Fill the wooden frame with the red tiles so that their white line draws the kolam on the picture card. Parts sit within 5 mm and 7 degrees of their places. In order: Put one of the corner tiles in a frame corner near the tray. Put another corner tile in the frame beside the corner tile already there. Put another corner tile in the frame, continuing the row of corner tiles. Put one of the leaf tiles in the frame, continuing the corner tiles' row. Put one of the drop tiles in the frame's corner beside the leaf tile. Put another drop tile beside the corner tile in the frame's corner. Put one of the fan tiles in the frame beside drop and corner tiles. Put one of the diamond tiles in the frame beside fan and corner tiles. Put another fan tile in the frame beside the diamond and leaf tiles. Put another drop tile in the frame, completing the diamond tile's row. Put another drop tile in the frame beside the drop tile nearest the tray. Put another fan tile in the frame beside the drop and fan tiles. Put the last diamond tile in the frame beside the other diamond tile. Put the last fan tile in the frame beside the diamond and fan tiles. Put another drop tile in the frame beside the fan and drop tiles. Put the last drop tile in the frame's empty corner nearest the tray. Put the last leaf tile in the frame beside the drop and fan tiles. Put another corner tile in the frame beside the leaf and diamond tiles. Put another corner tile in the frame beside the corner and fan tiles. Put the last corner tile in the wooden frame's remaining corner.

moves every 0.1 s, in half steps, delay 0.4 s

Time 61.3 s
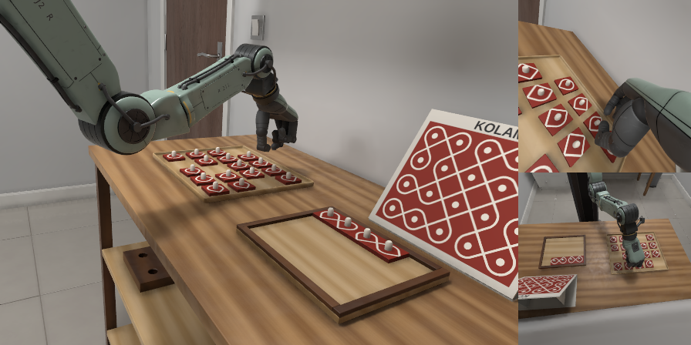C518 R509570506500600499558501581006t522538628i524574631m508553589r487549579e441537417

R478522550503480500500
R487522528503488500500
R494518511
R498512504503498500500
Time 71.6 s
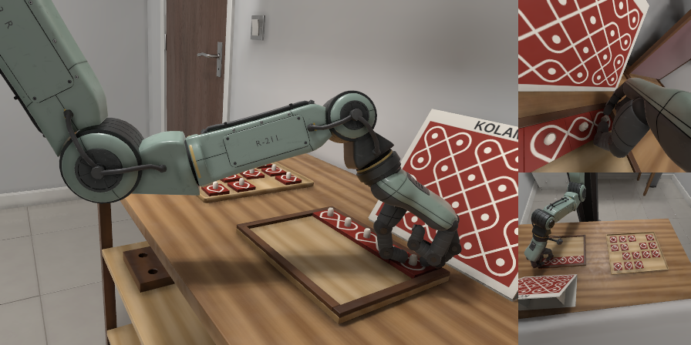C518 R564582389504600497596495472008t523537628i525573631m508554575r487552567e448544381

R467466541501498501500m500499508r500499507
R451474559501496504500m500500506r500500505
R440482571501494504500r500500503
R433490578501494504500
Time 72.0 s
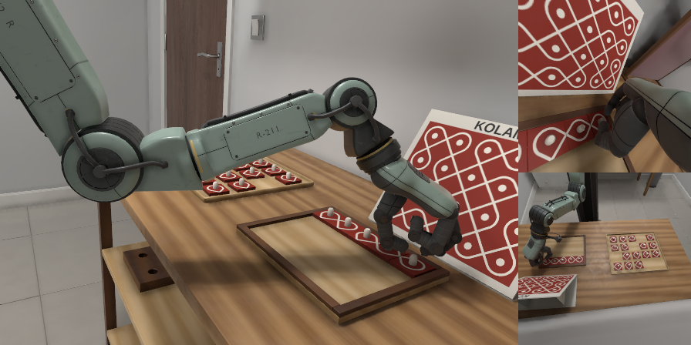C518 R563577390504600498596496471006t522538628i524574631m508553581r487549572e449543382

R431494579501494504500r500500501
R431498579501494504500
R433502580503496503500m499500501
R433502580503496503500
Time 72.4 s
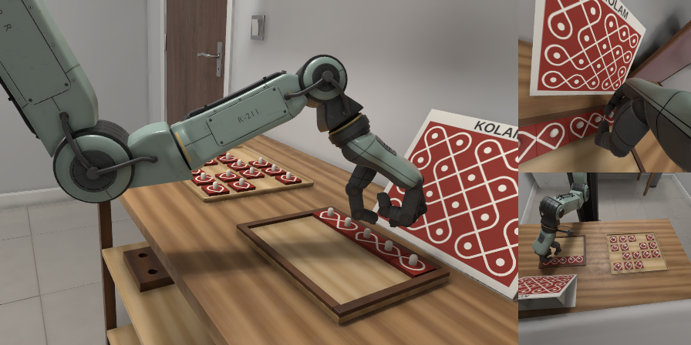C518 R552571403502600499597497475006t522538628i524574631m508552589r487548579e444545385

R431502579501496504500
R431502579500496503500
R431500579501494501500
R431500579
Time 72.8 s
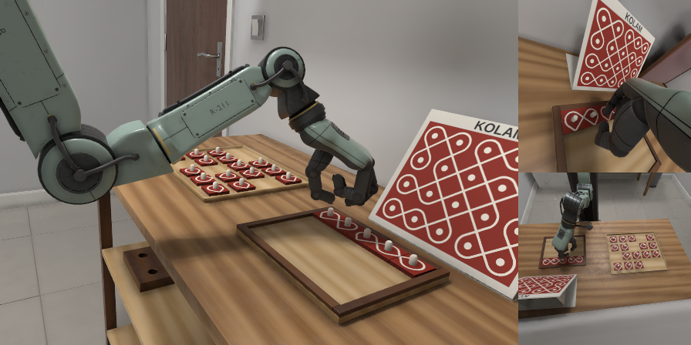C518 R537571421501600500598499478006t522538628i524574631m508552589r487549580e436548389

R431500579500496503500
R433502580
R434502579501496501500
R434506579
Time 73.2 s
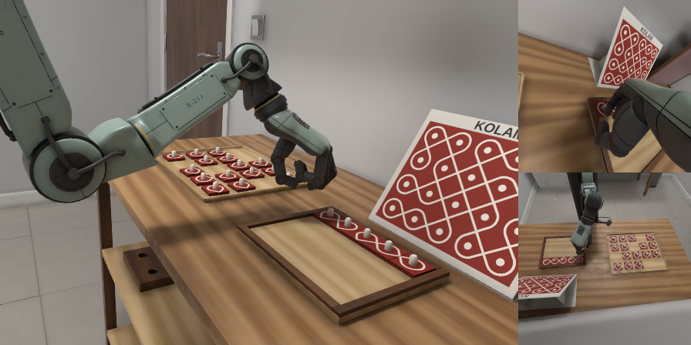C518 R522571438501600500598499481006t522538628i524574631m508552590r487549580e429549392

R434510579501496501500
R442516572
R452522560
R466524542499498501500
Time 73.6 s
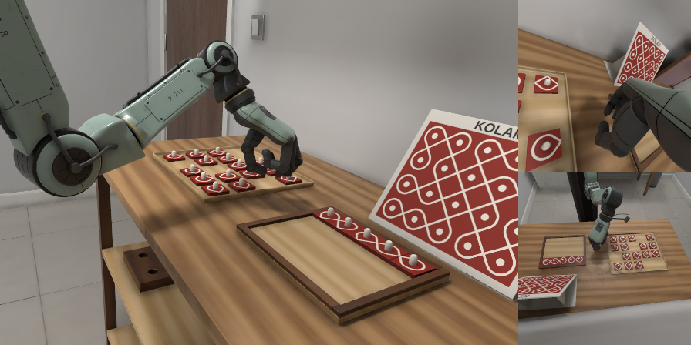C518 R507571455501600500599500483006t522538628i524574631m508552590r487549580e425549397

R479522525
R491516511501498501500
R497510503
hold
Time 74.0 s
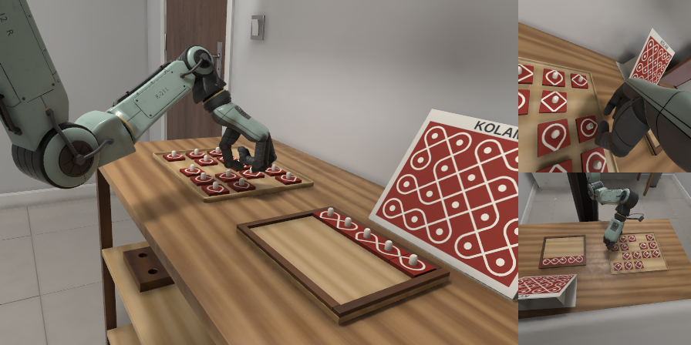C518 R495575470500600500599500485006t522538628i524574631m508552590r487549580e422549402

hold
hold
hold
hold
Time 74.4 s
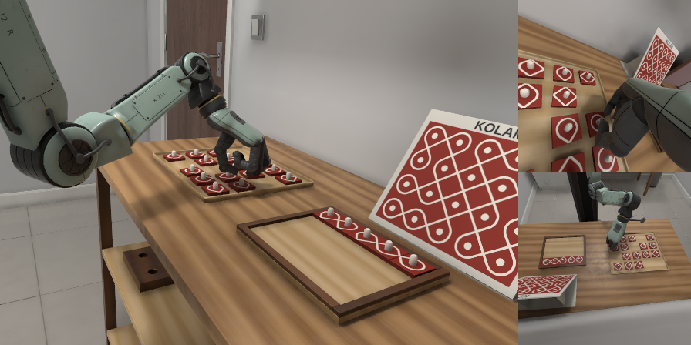C518 R493578472500600500599500486006t522538628i524574631m508552590r487549580e421549403

R500502500
hold
R500500500
hold
R500504500
R500512500
R500520500
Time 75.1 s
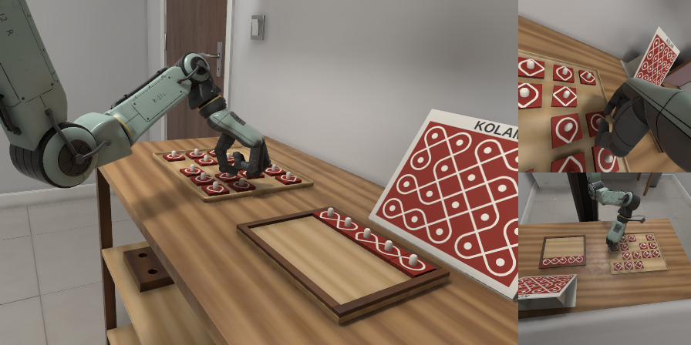C518 R493578472500600500599500486006t522538628i524574631m508552590r487549580e421549402

R501522501
R500518500
R500512500
R500508500501500499500
hold
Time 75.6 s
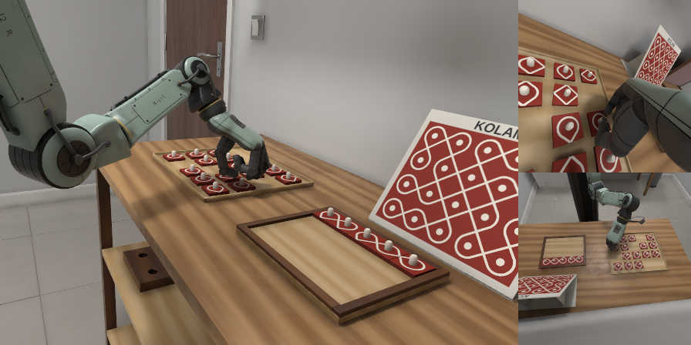C518 R493581472500600500599500486006t522538628i524574631m508552590r487549580e420549402

hold
Rt500501500i500499500
Rt500504500i500495500
Rt500504500
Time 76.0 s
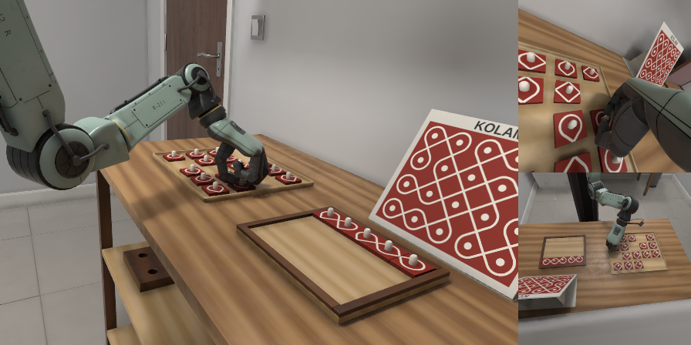C518 R493584473500600500599500486006t522538628i524574630m508552590r487549580e420549401

Rt500504500i501495500
Rt500498500i500495500
Rt500500499i500499499
Rt500502498i500498498m500500498r500500498
Rt501506498i501497498m501500496r500500496
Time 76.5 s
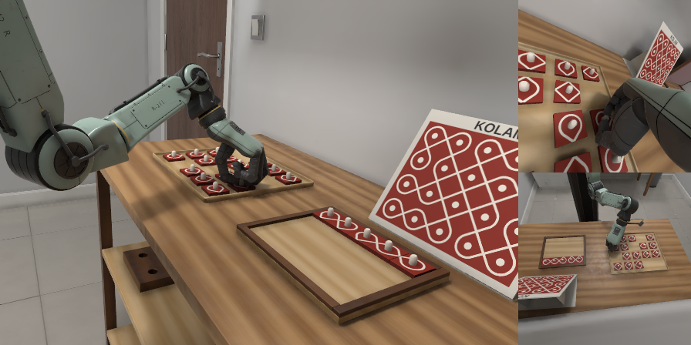C518 R493584473500600500599500486001t522541628i524570630m508552590r487549580e420549401

hold
Rt501506498i501496498m500500496r500500496
Ri501495498m500500496r500500497
Rt500504499i500496499m500500496r500500497
Rt500502500i500498500m500500496r500501497
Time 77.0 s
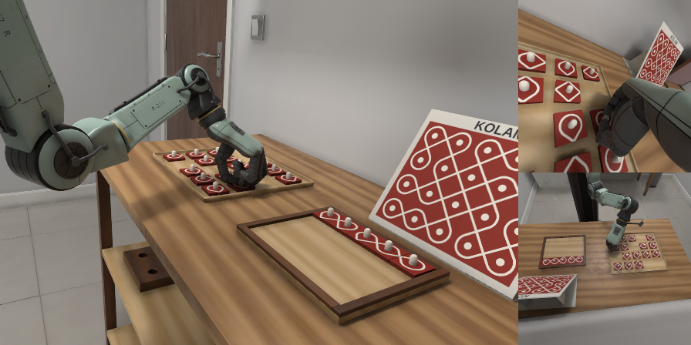C518 R493584473500600500599500486000t522542628i525568630m508552587r487549577e420549401

R500498500m500500496r500501497
R500492500m500501497r500501498
R500486500m500501499r500501499
R503478494500494500500m500501501r500501500
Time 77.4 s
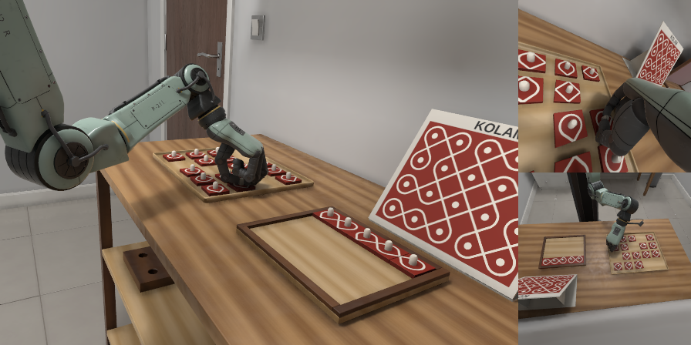C518 R493584473500600500599500486000t522542628i525568630m508552582r487549573e420549401

R508472490500488500500m500500502r500500501
R512470484500480500500
R518470478500474500500
R521470473500470500500
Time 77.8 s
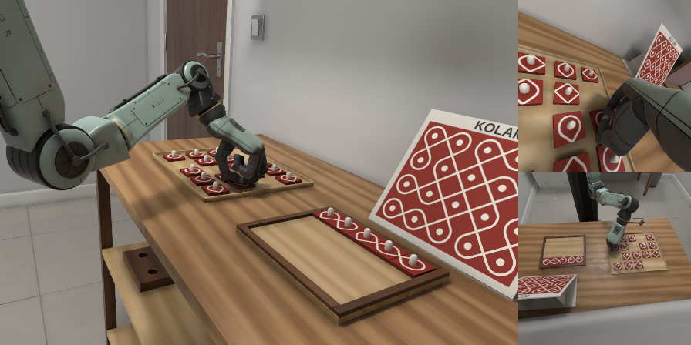C518 R493582472500600500599500487000t522542629i525569631m508553579r487550570e420549401

R524472467500468500500i501497498
R526476463500466500500t501504498i501496498m500500498r500501499
R529476463500466500500m500501497r500501498
R529478460500466500500t501505498i500495498r500501497
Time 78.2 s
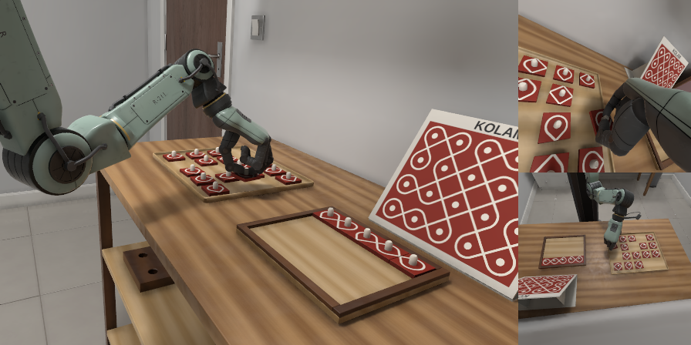C518 R496575469500600500600500503000t522542629i525569631m508553580r487550571e420550398

R530480459500466500500t501505498m500501498
R532482458500466500500
R533484456500464500500t501506498i501494497m500500499
R535492455500466500500m500500499
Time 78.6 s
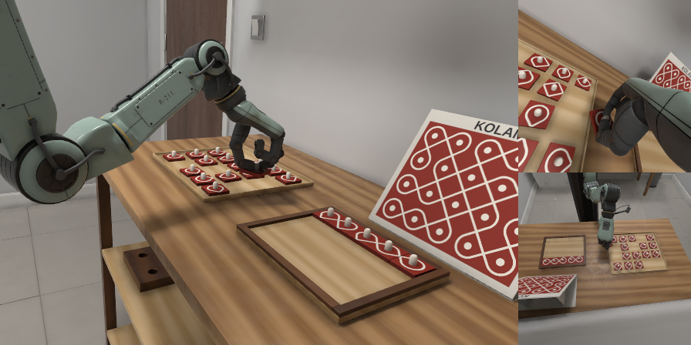C518 R502570461500600500596500529000t522542628i525568630m508554578r487551570e421551393

R535502452500466500500
R535510452500466500500
R535512452500466500500
R535512452500466500500
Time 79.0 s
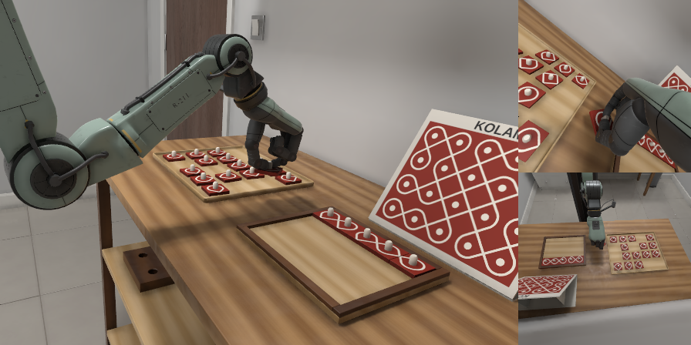C518 R509566451500600500584500554000t522542628i524568630m508554576r487551568e424551389

R535510455500466500500
R533510456500466500500
R532510458500466500500
R529510460500466500500
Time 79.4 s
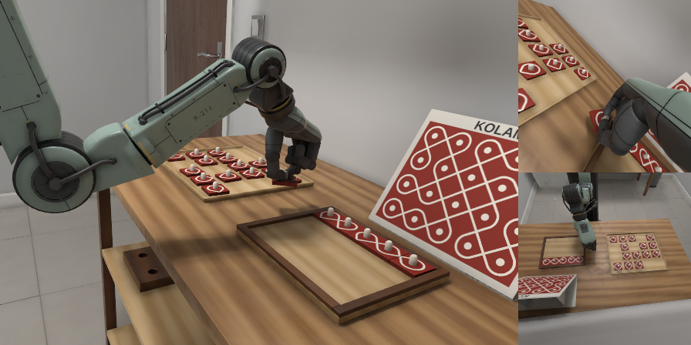C518 R517568440500600500567500574000t522542628i524568630m508554576r487551568e429550385

R529510463500466500500
R523514468500470500500
R518516475499476501500
R512516484499484501500
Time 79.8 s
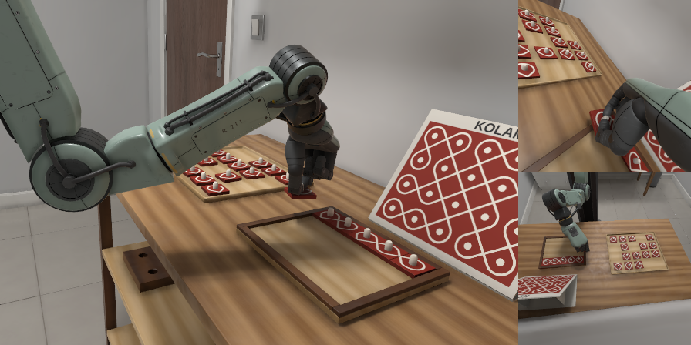C518 R524570431500600500545500589000t522542628i524568630m508554576r487551568e437548383

R508514490500490500500
R502510496
R501506499t501504499i501496498
R500504500t500502499i500497499m500499501
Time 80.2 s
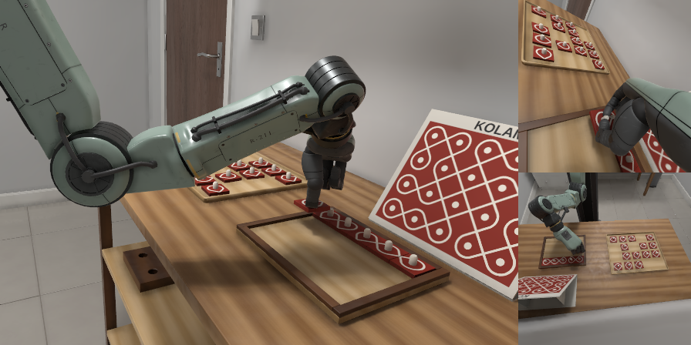C518 R529574424500600500525500597000t522542628i524568630m508554576r487551568e445545381

Rm500499503r500499502
hold
Rm500500503r500499503
R500500500500498500500
